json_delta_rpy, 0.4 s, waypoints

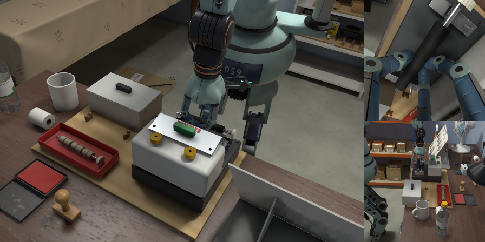R 394 -41 117, 1 0 -100, 99 -15 1, 12, tips 0 -25 147, 4 5 146, -9 5 144. Base. Camera 997 74 648, -73 -20 -65, -30 95 5

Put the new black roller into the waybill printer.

{"arm": {"position": {"x": 0.6, "y": -1.9, "z": -14.0}, "grip": 0.00, "thumb": {"thumb_x": 0.0, "thumb_y": 17.2, "thumb_z": -7.7}, "index": {"index_x": -4.0, "index_y": -14.0, "index_z": -6.0}, "middle": {"middle_x": 2.7, "middle_y": -7.8, "middle_z": -3.1}}, "base": {"forward": 0.2, "left": -0.5, "turn_left": 0.0}}
